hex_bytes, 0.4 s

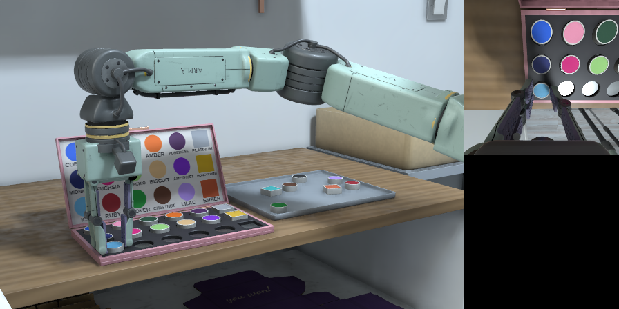R -183 313 919, 0 100 0, 87 0 49, 30. Base. Camera 345, 0 20 98, 100 1 0

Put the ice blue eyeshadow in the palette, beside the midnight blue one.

8008008008008008009F0800800800
